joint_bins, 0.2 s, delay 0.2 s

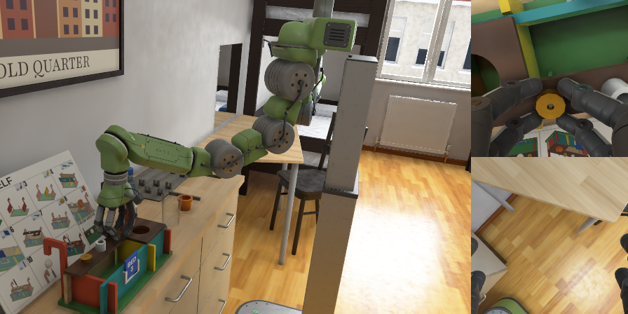R joints 91 -6 96 15 54 -107 81, 160 -721 225, 34 -28 -90, -71 -71 -5, 126, tips 18 -74 147, 18 74 147, -18 74 147, -18 -74 147. L joints 42 11 44 53 53 -138 -93, 447 527 114, 0 0 -100, 24 97 0, 13, tips 19 15 147, 18 -15 147, -18 -14 147, -18 15 147. Torso joints 757. Base. Camera -92 1393 686, 24 -92 -32, -96 -28 9

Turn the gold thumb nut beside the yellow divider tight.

128 128 128 128 128 128 128 255 128 128 128 128 128 128 128 128 128 128 128 128 128 124 141 114 122 137 202 28 128 128 128 128 128 128 128 128 128 128 128 128 128 128 128 128
